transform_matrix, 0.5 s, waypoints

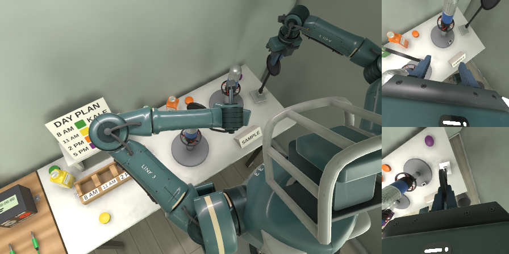R 548 -230 261, 0 1 -100, 5 -100 -1, 7. L 363 31 293, 47 -31 -83, -52 -85 2, 68. Base. Camera 3 292 1040, 41 -14 -90, -28 -96 2
right matrix: 0.999 0.054 0.003 0.548 0.054 -0.999 0.008 -0.230 0.003 -0.008 -1.000 0.261; gripper: 0.007
left matrix: 0.715 -0.519 0.468 0.363 -0.420 -0.855 -0.306 0.031 0.559 0.022 -0.829 0.293; gripper: 0.068
base: 0.000 0.000 0.000

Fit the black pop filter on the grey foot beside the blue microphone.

right matrix: 0.997 -0.076 0.005 0.537 -0.076 -0.997 0.008 -0.216 0.004 -0.009 -1.000 0.306; gripper: 0.005
